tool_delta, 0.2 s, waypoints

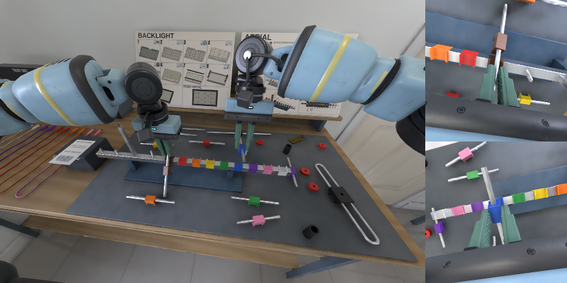R 83 268 288, -4 96 -29, -99 -1 11, 17. L -141 315 306, 1 100 1, -99 1 14, 7. Base. Camera 431, 0 67 75, 100 0 0

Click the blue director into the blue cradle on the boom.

R500500500500500500484 L500500501500500500493 B500500500
